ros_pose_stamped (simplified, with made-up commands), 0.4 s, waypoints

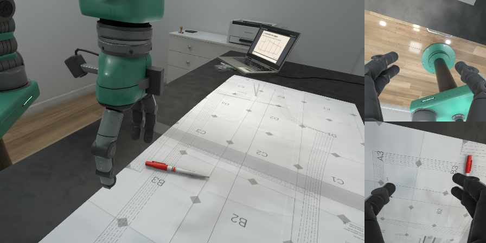R 572 -495 147, -1 0 -100, 42 91 0, 88, tips 0 -56 146, 12 49 147, -12 49 147. L 533 -2 189, 0 0 -100, -44 -90 0, 88, tips 0 56 146, 12 -49 147, -12 -49 147. Camera 585 -760 356, 20 84 -50, 98 -18 9
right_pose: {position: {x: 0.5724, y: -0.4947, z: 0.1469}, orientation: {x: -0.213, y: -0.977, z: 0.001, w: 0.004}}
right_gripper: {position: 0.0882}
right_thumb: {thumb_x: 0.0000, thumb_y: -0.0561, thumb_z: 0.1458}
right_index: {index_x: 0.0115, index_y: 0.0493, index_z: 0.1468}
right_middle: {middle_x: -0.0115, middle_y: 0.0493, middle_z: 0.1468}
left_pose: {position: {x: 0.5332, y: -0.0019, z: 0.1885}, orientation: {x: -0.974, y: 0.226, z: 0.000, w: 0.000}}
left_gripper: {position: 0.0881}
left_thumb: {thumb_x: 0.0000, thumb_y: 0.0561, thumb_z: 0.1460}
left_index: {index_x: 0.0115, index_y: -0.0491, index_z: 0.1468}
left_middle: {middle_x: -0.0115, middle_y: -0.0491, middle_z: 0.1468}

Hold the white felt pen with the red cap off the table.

right_pose: {position: {x: 0.6313, y: -0.4509, z: 0.1028}, orientation: {x: -0.201, y: -0.980, z: 0.001, w: 0.000}}
right_gripper: {position: 0.0577}
right_thumb: {thumb_x: 0.0000, thumb_y: -0.0430, thumb_z: 0.1428}
right_index: {index_x: 0.0115, index_y: 0.0296, index_z: 0.1305}
right_middle: {middle_x: -0.0115, middle_y: 0.0296, middle_z: 0.1305}
left_pose: {position: {x: 0.5333, y: -0.0019, z: 0.1885}, orientation: {x: -0.974, y: 0.226, z: 0.000, w: 0.000}}
left_gripper: {position: 0.0569}
left_thumb: {thumb_x: 0.0000, thumb_y: 0.0427, thumb_z: 0.1421}
left_index: {index_x: 0.0115, index_y: -0.0290, index_z: 0.1307}
left_middle: {middle_x: -0.0115, middle_y: -0.0290, middle_z: 0.1307}
